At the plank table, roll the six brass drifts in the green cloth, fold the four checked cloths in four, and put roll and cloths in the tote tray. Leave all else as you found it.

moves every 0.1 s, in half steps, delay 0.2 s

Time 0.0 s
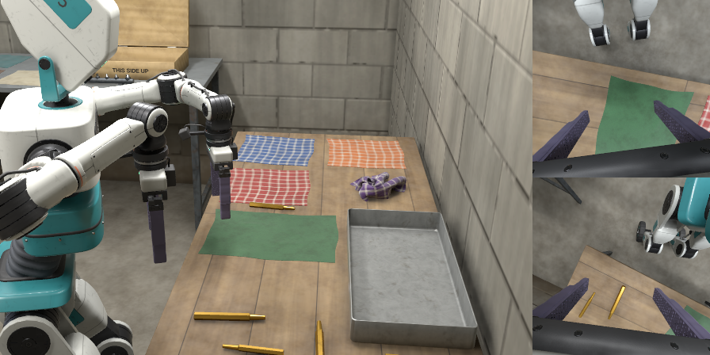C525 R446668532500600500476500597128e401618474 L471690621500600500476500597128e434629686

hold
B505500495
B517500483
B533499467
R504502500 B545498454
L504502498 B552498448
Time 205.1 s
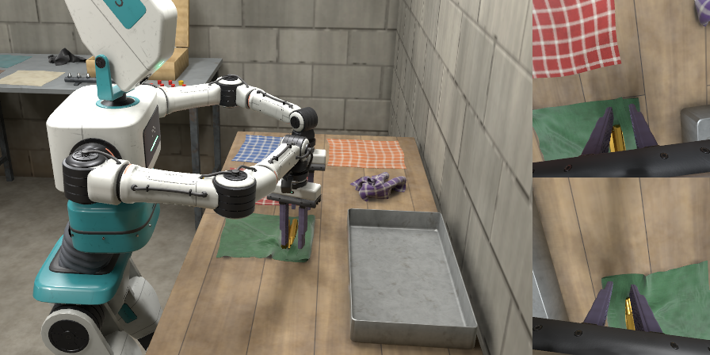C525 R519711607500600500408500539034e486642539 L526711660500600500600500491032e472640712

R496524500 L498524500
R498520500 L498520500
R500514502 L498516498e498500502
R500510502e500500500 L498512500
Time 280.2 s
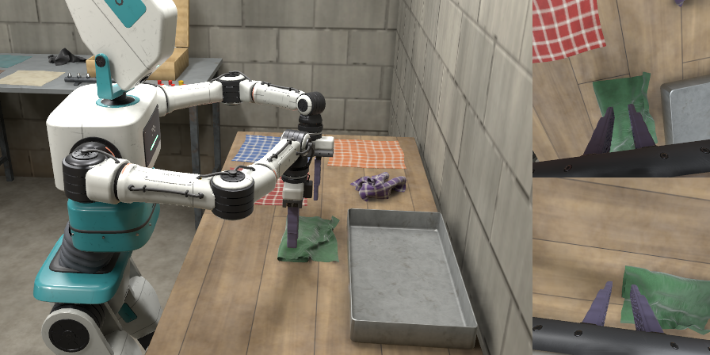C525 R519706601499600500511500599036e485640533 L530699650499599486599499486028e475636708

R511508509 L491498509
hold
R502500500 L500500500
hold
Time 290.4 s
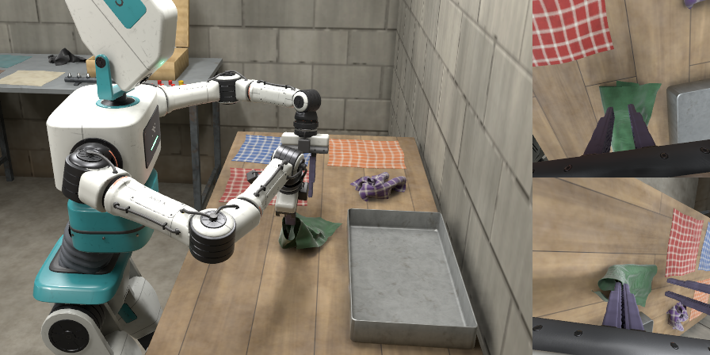C525 R517696613505584553517447583002e477651512 L527698653498599483599500486028e471637714

R500486502
R500488502500502502500
R498488504500502502500
R498490502
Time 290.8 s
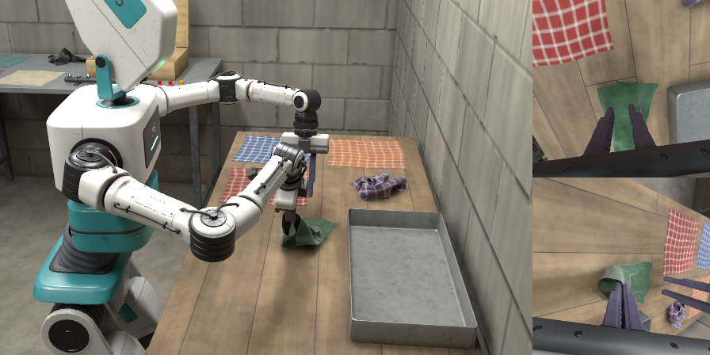C525 R517694613505584554518446582002e477651512 L527698653498599483599500486028e471637714

R500492500502500500500e500492496
hold
hold
hold
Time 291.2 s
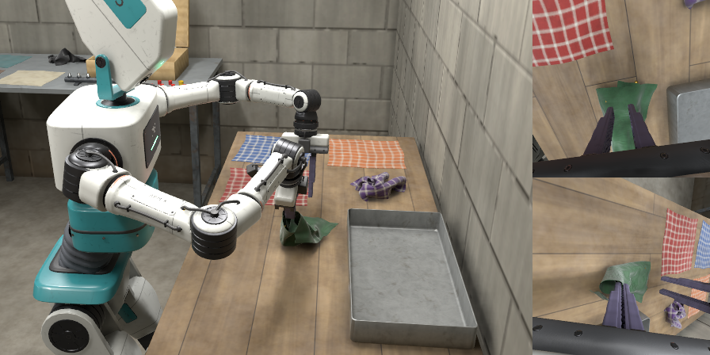C525 R517693614505584554519446582002e477649513 L527698653498599483599500486028e471637714

hold
hold
hold
hold
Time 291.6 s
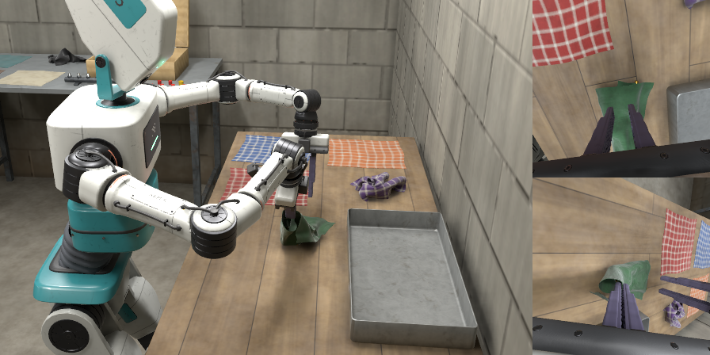C525 R517692614505584554519446582002e477649513 L527698653498599483599500486028e471637714

hold
hold
hold
R500506500498500500500 L499502506
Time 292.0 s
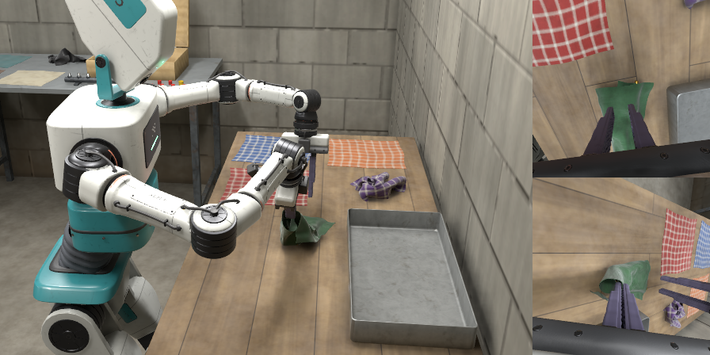C525 R517692614505584554519446582002e477649513 L527698653498599483599500486028e471637714

R500512500494500501500 L500502514
R498516498492500501500 L500504518502500500500e495494509
R498518498492498499500 L500504518
R500520500490498499500 L500502516502500500500
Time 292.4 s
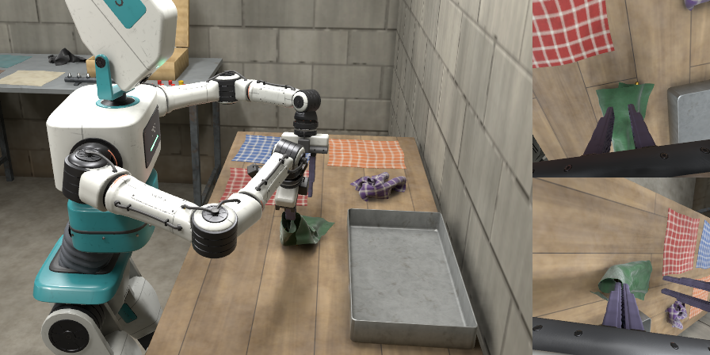C525 R517694614505585552519448583002e478649514 L527699655498599483599499486028e471637714

R500520500490498499500 L500504518
R500520500490500501500 L500506520502500500500
R500522500492500501500 L500504518
R500520500492498499500 L500504518502500500500
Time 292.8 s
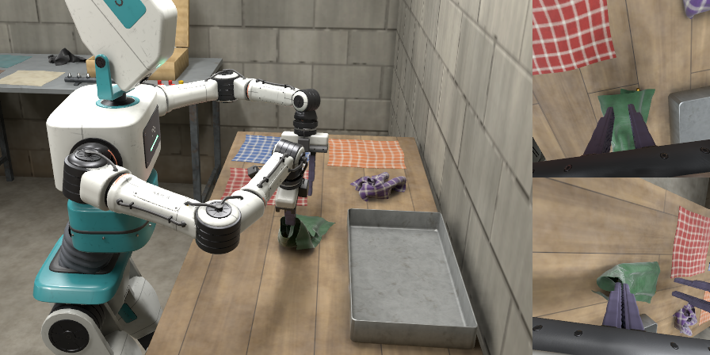C525 R517698614505589546518454587002e479649517 L527700659498599484599500486028e469637716

R500518498492498499500 L502504516
R500516500492500501500 L502504516502500500500
R500516500492500501500 L500502514
R500510500 L499502508
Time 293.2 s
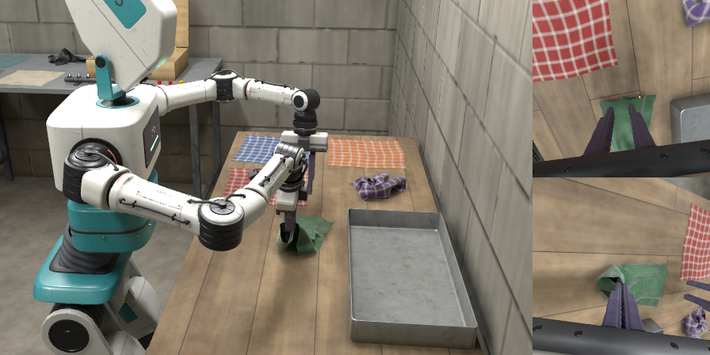C525 R517702614504591541517459590002e480649520 L527701663498599485599499486028e468637718

hold
hold
hold
hold
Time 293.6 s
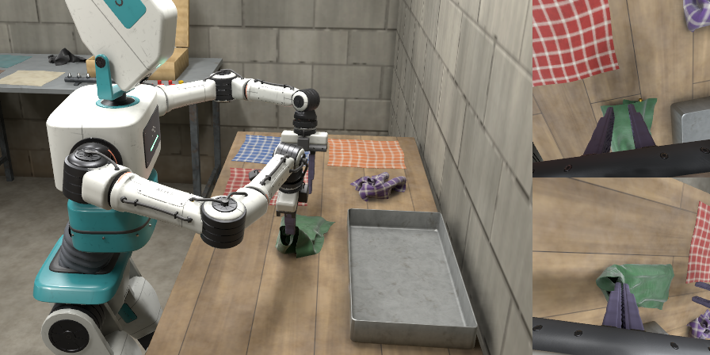C525 R517705614504593537517463591002e481649521 L527701665499599486599499486028e468637718

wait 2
L502500500498486502520
L502500500497472506500
L502502500497468506500
L504502500497468506500
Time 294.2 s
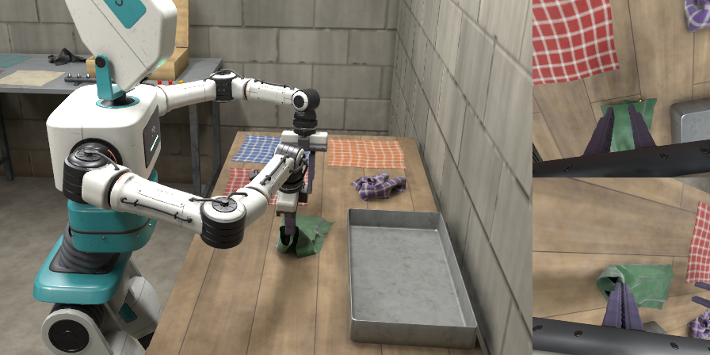C525 R517705614504593537517463591002e481649521 L527701665499599486600500490028e468637718

L504502500497466506500
L504502500497466506500e498496502
L502502500495468507500
L502502500495468507500
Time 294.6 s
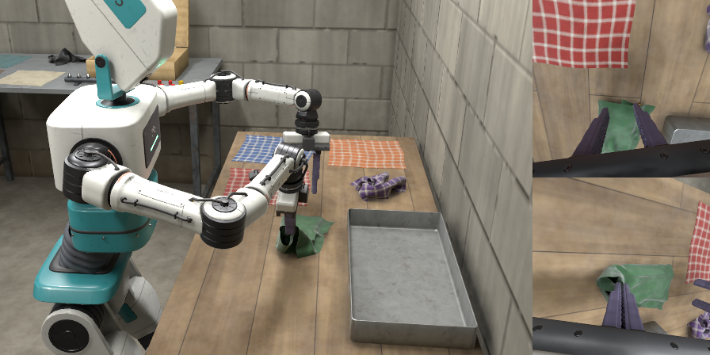C525 R517705614504593537517463591002e481649521 L528701664497598482599505515048e468638718

L504504500497468506500
L504504500497468506500
L504504498497468506500
L504504498497466508500
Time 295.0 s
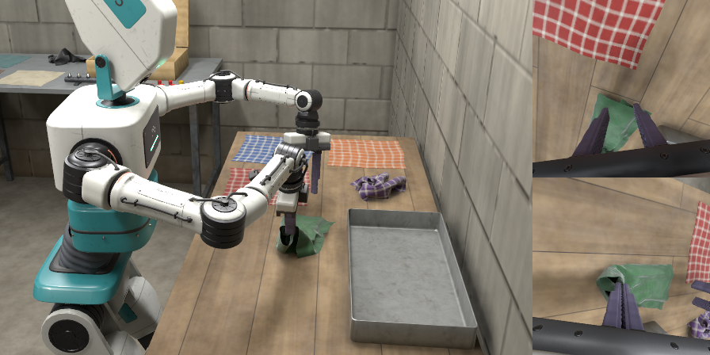C525 R517705614504593537517463591002e481649521 L529702665497598479591511539048e467638719

L504504498497468508500
L504504498497468508500
L504506498497468508500
L504506496497468510500e502496498
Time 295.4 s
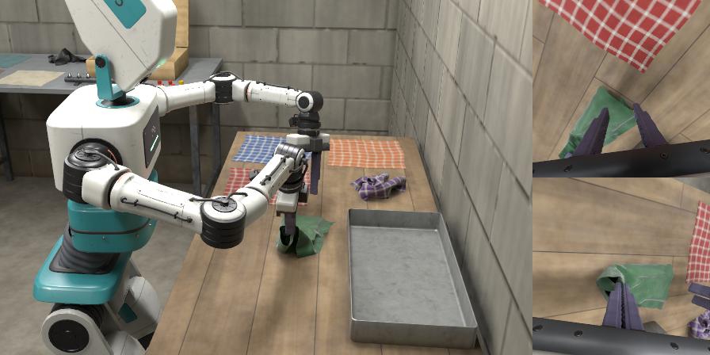C525 R517705614504593537517463591002e481649521 L530703664497597476578517561048e467639719

L504506496497468510500
L504506498499468508500
L504508496499468508500
L504508496497468510500
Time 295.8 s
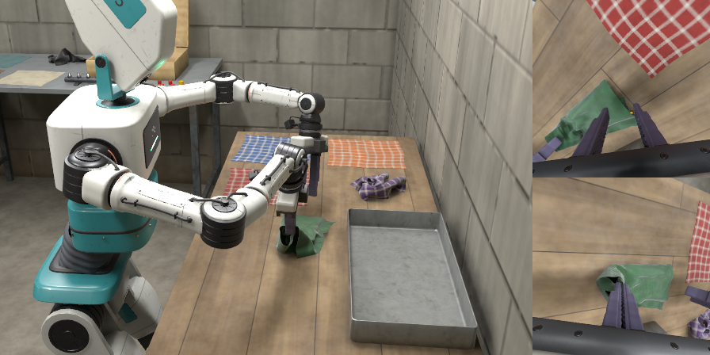C525 R517705614504593537517463591002e481649521 L530704663496596473561523576048e467639718

L504508496497468510500
L504508496499468508500
L504510496499472508500
L501514494499478506500
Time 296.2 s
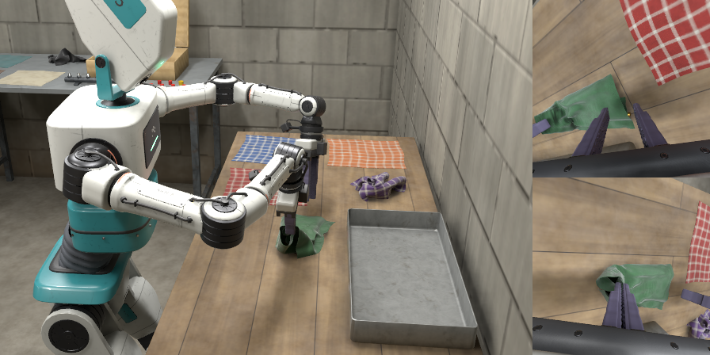C525 R517705614504593537517463591002e481649521 L531706662496596471536529589048e468640718

L501520492498488502500
L501524492
L501524492
L501520492
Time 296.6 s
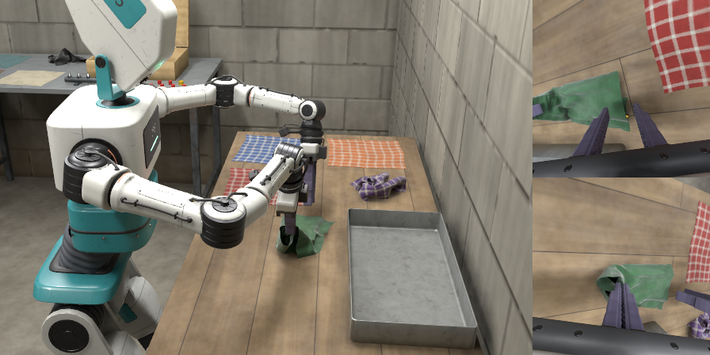C525 R517705614504593537517463591002e481649521 L532709661497595469519531593048e468642718

hold
hold
L500500500
hold
